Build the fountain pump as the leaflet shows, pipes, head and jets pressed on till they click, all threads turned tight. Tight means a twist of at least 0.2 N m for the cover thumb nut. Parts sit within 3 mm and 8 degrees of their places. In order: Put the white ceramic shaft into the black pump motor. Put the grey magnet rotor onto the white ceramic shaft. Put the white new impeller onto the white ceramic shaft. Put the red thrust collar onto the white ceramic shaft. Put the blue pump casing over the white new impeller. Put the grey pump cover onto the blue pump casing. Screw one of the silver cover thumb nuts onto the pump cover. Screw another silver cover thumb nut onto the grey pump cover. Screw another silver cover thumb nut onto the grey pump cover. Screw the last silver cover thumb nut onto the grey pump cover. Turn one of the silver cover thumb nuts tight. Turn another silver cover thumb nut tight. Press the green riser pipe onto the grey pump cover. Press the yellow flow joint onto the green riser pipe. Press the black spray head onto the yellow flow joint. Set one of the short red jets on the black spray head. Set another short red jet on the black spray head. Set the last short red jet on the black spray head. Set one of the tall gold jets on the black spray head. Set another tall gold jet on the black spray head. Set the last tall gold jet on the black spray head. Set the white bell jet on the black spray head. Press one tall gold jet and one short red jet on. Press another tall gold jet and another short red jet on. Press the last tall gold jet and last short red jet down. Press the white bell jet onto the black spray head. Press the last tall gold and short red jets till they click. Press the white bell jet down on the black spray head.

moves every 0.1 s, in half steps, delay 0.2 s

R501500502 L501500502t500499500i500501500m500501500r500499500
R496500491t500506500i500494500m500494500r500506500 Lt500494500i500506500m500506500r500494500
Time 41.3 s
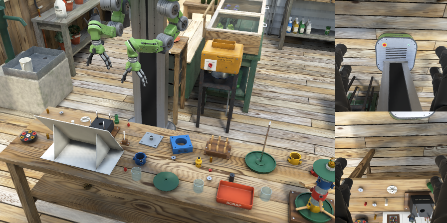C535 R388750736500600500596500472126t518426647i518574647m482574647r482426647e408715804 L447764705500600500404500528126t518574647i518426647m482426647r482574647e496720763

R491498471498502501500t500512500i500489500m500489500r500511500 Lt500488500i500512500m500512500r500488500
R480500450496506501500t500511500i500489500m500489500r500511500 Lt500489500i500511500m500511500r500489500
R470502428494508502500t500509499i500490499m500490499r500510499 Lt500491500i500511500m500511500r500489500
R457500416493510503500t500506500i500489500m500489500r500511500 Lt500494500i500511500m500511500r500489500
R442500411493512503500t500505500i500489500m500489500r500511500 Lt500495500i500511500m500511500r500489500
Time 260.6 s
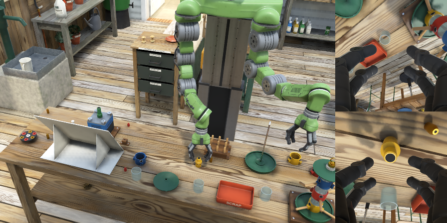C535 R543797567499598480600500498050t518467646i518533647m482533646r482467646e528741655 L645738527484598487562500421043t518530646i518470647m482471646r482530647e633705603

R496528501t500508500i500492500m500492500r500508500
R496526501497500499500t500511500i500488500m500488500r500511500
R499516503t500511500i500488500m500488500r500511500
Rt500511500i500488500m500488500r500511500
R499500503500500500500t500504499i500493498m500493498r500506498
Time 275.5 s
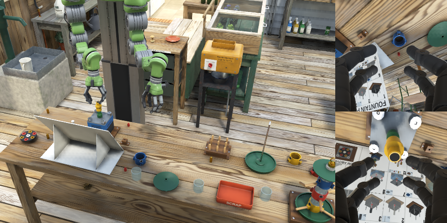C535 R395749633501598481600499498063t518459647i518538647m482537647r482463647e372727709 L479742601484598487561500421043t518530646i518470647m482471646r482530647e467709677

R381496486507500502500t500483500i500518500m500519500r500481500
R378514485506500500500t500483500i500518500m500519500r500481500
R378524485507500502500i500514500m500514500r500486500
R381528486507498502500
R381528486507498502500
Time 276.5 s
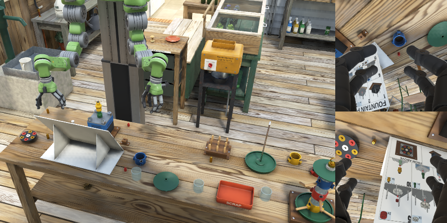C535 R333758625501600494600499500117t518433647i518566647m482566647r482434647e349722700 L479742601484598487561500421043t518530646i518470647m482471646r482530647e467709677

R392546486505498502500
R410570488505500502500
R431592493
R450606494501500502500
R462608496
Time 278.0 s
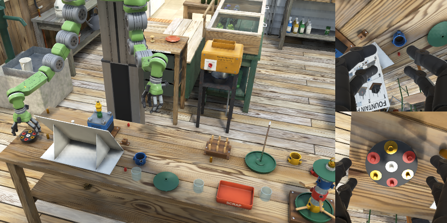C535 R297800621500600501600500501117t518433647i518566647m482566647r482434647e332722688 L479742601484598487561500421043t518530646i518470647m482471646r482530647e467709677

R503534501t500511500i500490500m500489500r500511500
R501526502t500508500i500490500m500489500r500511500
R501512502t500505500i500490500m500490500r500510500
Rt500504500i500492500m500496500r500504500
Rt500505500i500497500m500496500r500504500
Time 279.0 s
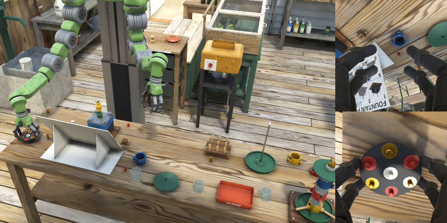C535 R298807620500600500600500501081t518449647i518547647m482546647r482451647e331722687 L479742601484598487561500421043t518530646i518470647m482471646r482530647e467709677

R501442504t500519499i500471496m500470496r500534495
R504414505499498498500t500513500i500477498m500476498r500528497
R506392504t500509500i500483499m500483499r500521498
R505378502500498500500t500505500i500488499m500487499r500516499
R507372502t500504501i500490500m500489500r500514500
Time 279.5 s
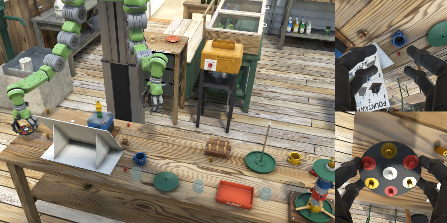C535 R298786621500600499600500502081t519450647i518547647m482546647r482451647e333723691 L479742601484598488561500421043t518530646i518470647m482471646r482530647e467709677

R507370502502498499500t500503501i500491500m500491500r500513500
R507372502
R507372502502498499500t500508500i500486499m500486499r500519499
R520382501502492499500t500512500i500481499m500481499r500524498
R550402502502482499500i500480498m500479498r500526497
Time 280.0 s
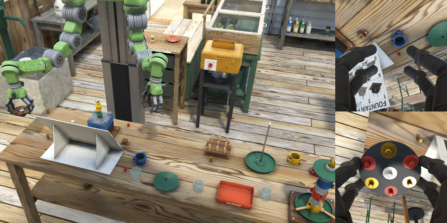C535 R300755621499600499600501503082t519449647i518547647m482546647r482451647e333713689 L479742601484598488561500421043t518530646i518470647m482471646r482530647e467709677

R586434505502472499500m500480498r500525498
R612468506502462499500t499510499i500482498m500481498r500522498
R627492507502456499500t499509500i500483499m500483499r500520499
R631500507502456499500t499508500i500485499m500484499r500519499
R629500506502456499500t500506500i501487499m501486499r501517499
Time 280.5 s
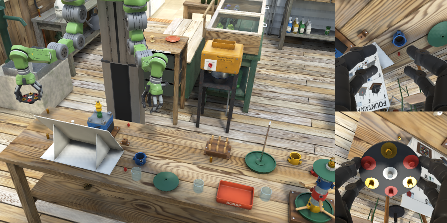C535 R324740621500600499595501531081t518450647i518547647m482546647r482451647e344705691 L479742601484598488561500421043t518530646i518470647m482471646r482530647e467709677

R626500505502456499500i501488499m501487499r501516499
R624500505501456497500t500505500m501488499
R625498507501456497500i501489500r501515500
R627498507499458498500i501489500m501489500
R627498507499458498500m501489500r501515500
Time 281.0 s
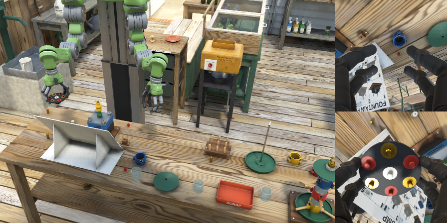C535 R359740622500600500574500567082t519449647i518547647m482546647r482451647e359704694 L479742601484598488561500421043t518530646i518470647m482471646r482530647e467709677

R625498507502456499500i501488500m501488500r501517500
R624498505500456500500t499507500i501487499m501486499r501518499
R615506505499460498500t499508500i501485499m501484499r501520499
R599516507499466498500i501484499m501483499r501520498
R576524507499474498500i501485499m501484499r501519499
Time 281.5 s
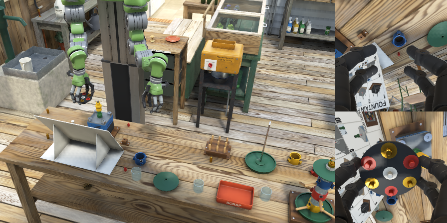C535 R393741622499600500542500591082t518449647i518547647m482546647r482451647e374704693 L479742601484598487561500421043t518530646i518470647m482471646r482530647e467709677

R547526505499484498500i501486499m501485499r501518499
R523520504499492498500t500507500i501486499m501486499r501517499
Rt500506500i501487499m501486499r501517499
R499500503
R499498503499500498500m501487499r501516499
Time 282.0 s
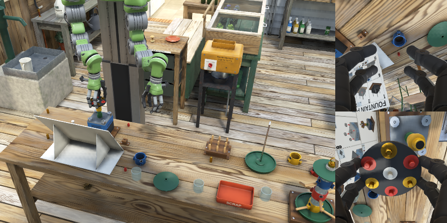C535 R406746623500600500528500596082t518449647i518547647m482547647r482451647e379707692 L479742601484598487561500421043t518530646i518470647m482471646r482530647e466709677

R499498503i501488500m501487500r501516500
Rt500505501i501488500m501488500r501516500
Ri501489500m501488500r501515500
Rt500507500i501487500m501486499r501518499
Rt499510500i501483499m501482499r501522498
R498498505t499511500i501481499m501481498r501524498
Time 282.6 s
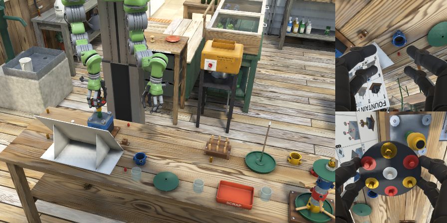C535 R406746623500600500528500596082t519449647i518547647m482546647r482451647e379707692 L479742601484598488561500421043t518530646i518470647m482471646r482530647e467709677

Rt499510500i501482499m501481498r501523498
Rt500509500i501483499m501483499r501520499
Rt500508500i501484499m501484499r501519499
R497498503t500507500i501486499m501486499r501518499
R496498512t499506500i501486499m501486499r501517499
R494500524i501487499m501486499r501517499
R491502538499500503500i501487499m501487499r501517499
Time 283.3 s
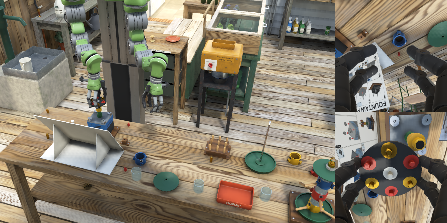C535 R405746624500600500528500596082t518449647i518547647m482546647r482451647e379707693 L479742601484598488561500421043t518530646i518470647m482471646r482530647e467709677

R487504550i501487500m501487499r501517499
R487504554501502502500
R487504550501502504500
R491504538i501486499m501486499r501518499
R494504524t500507500i501486499m501485499r501519499
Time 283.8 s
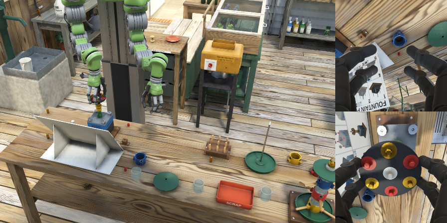C535 R403747636498600499529501596082t518449647i518547647m482547647r482451647e376711703 L479742601484598488561500421043t518530646i518470647m482471646r482530647e467709677

R496506512i501485499m501485499r501519499
R498506505i501486499m501485499r501518499
R499510503i501486499m501486499r501518499
R499510503i501487499m501486499r501517499
R500510504t500506500i501487499m501487499r501517499
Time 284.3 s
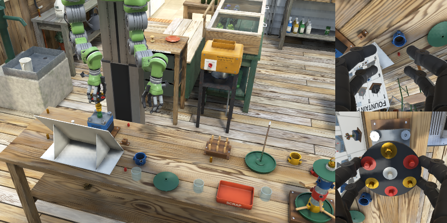C535 R402750638498600500529501596082t518449647i518547647m482546647r482451647e375712706 L479742601484598488561500421043t518530646i518470647m482471646r482530647e467709677

R497510503i501487499m501487499r501517499
R497508503i501488500m501487499r501516499
R497508503i501488500m501488500r501516500
Rt499505500i501489500m501488500r501515500
Ri501489500m501489500r501515500
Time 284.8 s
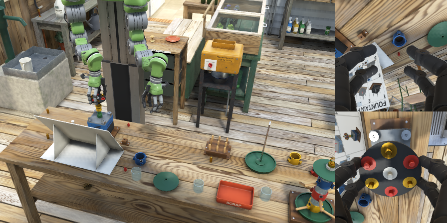C535 R402752639498600500529501596082t519449647i518547647m482546646r482451647e375714706 L479742601484598487561500421043t518530646i518470647m482471646r482530647e467709677

Ri501489500m501488500r501515500
Ri501488500m501488500r501516499
Rt500504500i501491500m501490500r501513500
R497504503t500502500i500496500m500496500r500505500
R497500503500500500500t500499500i500501500m500501500r500499500
Rt500499500i500501500m500501500r500499500
Rt500498500i500502500m500502500r500498500
R499500503t500497500i500502500m500502500r500498500
R499496503t500495500i500505500m500506500r500495500e500488500 Le501502497
R499482503t500495500i500508500m500510500r500493500
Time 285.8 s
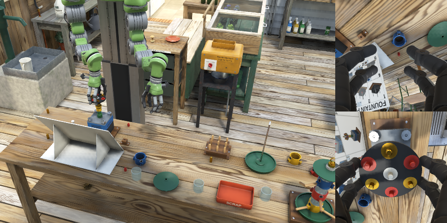C535 R402752639498600500529501596087t518447647i518550647m482549646r482449647e375714706 L479742601484598488561500421043t518530646i518470647m482471646r482530647e467709677

R499468503m500507500r500495500
R499464503
R499468503
R499480503
hold
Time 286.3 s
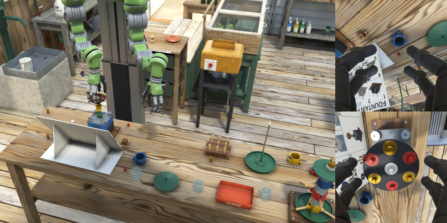C535 R402746638498600500529501596100t518442647i518558647m482558647r482442647e375708706 L479742601484598487561500421043t518530646i518470647m482471646r482530647e467709677

hold
hold
R497498503499510498500t500507500i500495500m500495500r500505500
R497498503499522498500t500513500i500490500m500489500r500511500
R496500501499534498500t500512500i500488500m500488500r500512500
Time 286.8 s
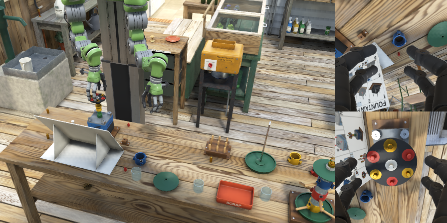C535 R402744638498600500532501595098t518443647i518557647m482557647r482443647e375707706 L479742601484598488561500421043t518530646i518470647m482471646r482530647e467709677

R496500501499544498500i500488500m500488500r500512500
R496502501499546498500t500503500i500488500m500488500r500512500
R496500501499542498500t500503500i500488500m500488500r500512500
R499500503501532497500t500505500i500488500m500488500r500512500
R499502503502520499500t500507500i500489500m500490500r500506500
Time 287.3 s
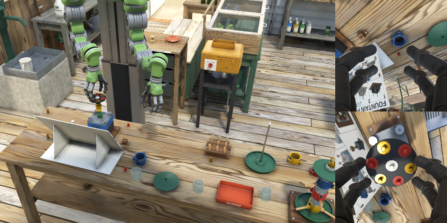C535 R402744638500600499565501576066t518456647i518539647m482538647r482462647e375710705 L479742601484598488561500421043t518530646i518470647m482471646r482530647e467709677

R497510503500510500500t500511500i500495500m500495500r500505500
R497518503t500512500i500496500m500497500r500504500
R499518503t500510498i500483496m500484496r500518496
R499516503t500502500i500498500m500498500r500502500
R498526505t500501500
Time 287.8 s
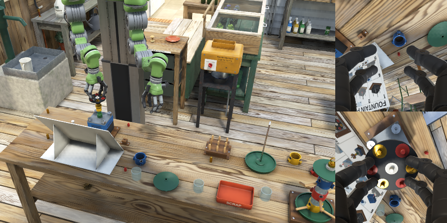C535 R402748638500600500572500569034t518472646i518522645m482522645r482478645e375713705 L479742601484598487561500421043t518530646i518470647m482471646r482530647e467709677

R496536506503500501500i500508502m500507502
R498530505i500508502m500507502r500495501
R496528506i500509502m500508502r500493502
Rt500499501i500510502m500509502
Ri500510502m500510502r500491502
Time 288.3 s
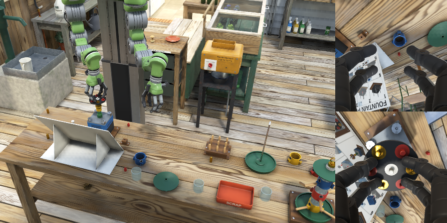C535 R402750638500600499572500569034t518473646i518523645m482523645r482477645e375715705 L479741602484598487561500421043t518530646i518470647m482471646r482530647e467709677

R498530507i500511503m500510503
R497540510505500502500i500511503m500511504r500490503
R497544510505500502500i500510503m500510503r500490503e498518505
R498546511t500497502m500510503e496518506
Ri500511503r500489503
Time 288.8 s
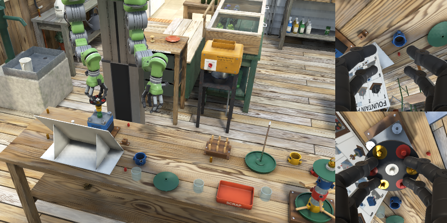C535 R402751638500600500572501569037t518474646i518526646m482526646r482475646e375715705 L479741602484598487561500421043t518530646i518470647m482471646r482530647e467709677

Rt500497502m500511503
Ri500512503m500512503
R497544510t500494501i500515503m500515503r500486502
R496528506504500499500m500516503
R497512503501500497500t500493501i500516503m500517503r500485502
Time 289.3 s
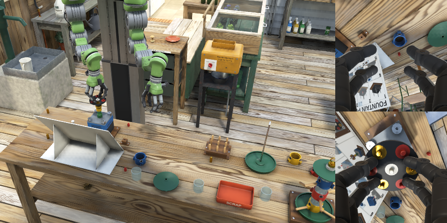C535 R402751638499600499572501569037t518473646i518526646m482526646r482474646e375715705 L479741602484598487561500421043t518530646i518470647m482471646r482530647e467709677

R497500503i500517502r500486502
R498492505t500495501m500512501
R496474506t500501500i500507500m500505500r500494501
R488456507t500503499i500494499m500496499r500502500
R456456515497500497500t500504499i500489499m500490499r500509499
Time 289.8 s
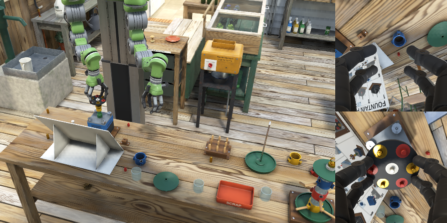C535 R401748638500600500572500569060t518466648i518542648m482542648r482459648e374713706 L479742601484598488561500421043t518530646i518470647m482471646r482530647e467709677

R421470522496500495500i500490499m500490499r500510499
R398496525496500495500i500494499m500493499r500507499
R387524524494500496500m500496499e454520548
R395556522494500496500e462534551
R407578521497500497500i500499500
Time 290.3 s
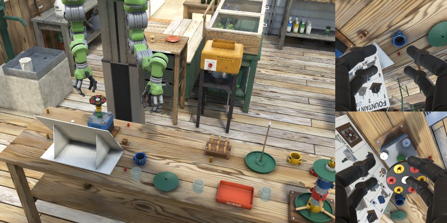C535 R378745643505600495572500569045t518470647i518531647m482531647r482469647e365711715 L479741601484598488561500421043t518530646i518470647m482471646r482530647e467709677

R415590520497500497500
R417590519495500498500
R416592522495500498500
R415590520494500496500
R415592520
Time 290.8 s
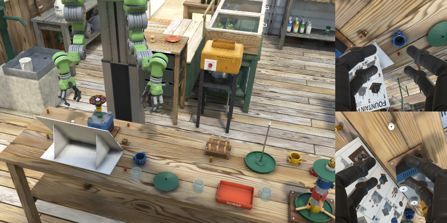C535 R357767648508599492572500569044t518470647i518530647m482530647r482469647e358726727 L479742601484598488561500421043t518530646i518470647m482471646r482530647e467709677

R415592520495500498500
R417590519495500498500
R419590518495500498500
R427580517495500498500
R437568516495500498500
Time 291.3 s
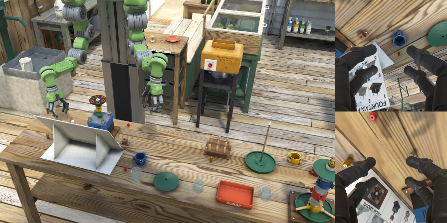C535 R333795653513598487572499569044t518470647i518530647m482530647r482469647e355735732 L479742601484598487561500421043t518530646i518470647m482471646r482530647e467709677

R455550511
R472532506498500501500
R487516505
hold
hold
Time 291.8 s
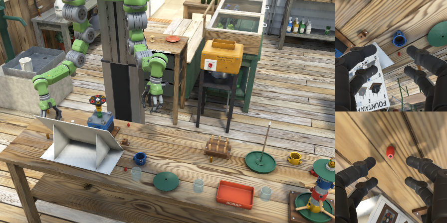C535 R324805655514598485572500569044t518470647i518530647m482530647r482469647e353737731 L479742601484598487561500421043t518530646i518470647m482471646r482530647e467709677

hold
hold
hold
R500500500
hold
hold
